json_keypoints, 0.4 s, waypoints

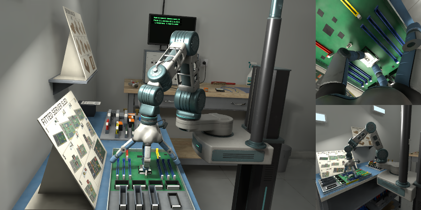R 425 298 35, 2 0 -100, 1 100 0, 37, tips 0 -27 156, 120 0 141, 0 29 157, -119 0 142. Base. Camera 513 1277 486, -12 -97 -22, -99 11 7
{"arm": {"points": [422.7, 298.0, 154.7, 424.5, 269.5, 34.7, 425.3, 326.8, 34.8], "thumb": [0.0, -27.2, 156.4], "index": [120.0, 0.0, 141.2], "middle": [0.0, 29.1, 157.5], "ring": [-119.4, 0.0, 142.0]}, "base": [0.0, 0.0, 0.000]}

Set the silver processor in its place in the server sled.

{"arm": {"points": [423.4, 296.6, 158.7, 424.1, 266.8, 38.5, 425.0, 328.0, 38.9], "thumb": [0.0, -30.4, 157.5], "index": [123.6, 0.0, 138.0], "middle": [0.0, 29.6, 157.3], "ring": [-123.6, 0.0, 138.2]}, "base": [-0.4, 0.0, 0.000]}
